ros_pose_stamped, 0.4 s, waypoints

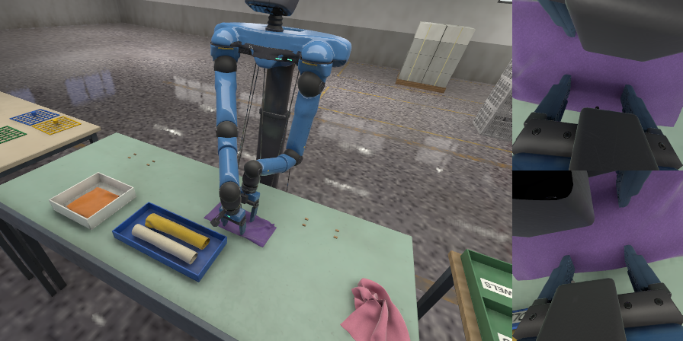R 556 115 20, -18 0 -98, 7 100 -1, 77. L 475 119 19, 27 0 -96, -7 -100 -2, 77. Base. Camera 1186 446 824, -75 -31 -58, -43 90 8
right_pose: {position: {x: 0.5562, y: 0.1151, z: 0.0201}, orientation: {x: -0.035, y: -0.995, z: 0.001, w: 0.088}}
right_gripper: {position: 0.0769}
left_pose: {position: {x: 0.4753, y: 0.1191, z: 0.0194}, orientation: {x: -0.990, y: 0.036, z: -0.138, w: 0.005}}
left_gripper: {position: 0.0770}
base: {forward: 0.0000, left: 0.0000, turn_left: 0.000}

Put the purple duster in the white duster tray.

right_pose: {position: {x: 0.5554, y: 0.1154, z: 0.0120}, orientation: {x: -0.035, y: -0.996, z: 0.001, w: 0.087}}
left_pose: {position: {x: 0.4757, y: 0.1188, z: 0.0126}, orientation: {x: -0.990, y: 0.036, z: -0.135, w: 0.003}}
left_gripper: {position: 0.0739}
base: {forward: 0.0000, left: 0.0001, turn_left: 0.000}
